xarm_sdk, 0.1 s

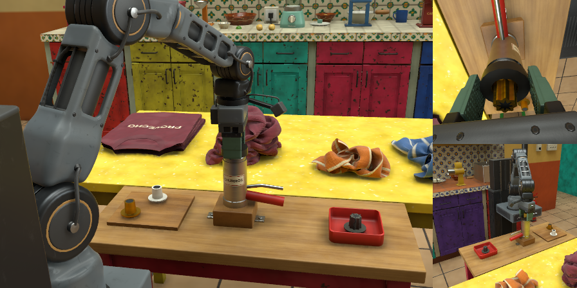R 482 -206 177, 0 -1 -100, -100 -4 0, 58. Base. Camera -501 -379 564, 91 20 -35, 20 -98 -3
arm.set_servo_cartesian([481.6, -205.6, 176.7, 179.8, -0.3, -87.5])
arm.set_gripper_position(525)
base.move(0.0, 0.0, 0.0)

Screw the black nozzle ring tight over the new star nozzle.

arm.set_servo_cartesian([481.5, -205.7, 176.7, 180.4, 0.1, -114.4])
arm.set_gripper_position(411)
